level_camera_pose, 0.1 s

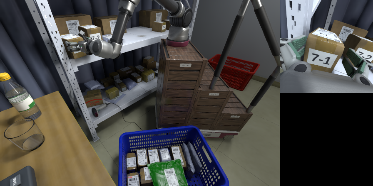R -387 226 802, -78 5 62, 62 -1 78, 112. Camera 1179, -1 61 79, 100 1 0
R403556450422505562562499578112

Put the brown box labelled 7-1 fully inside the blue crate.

R402556451422505562562499578112
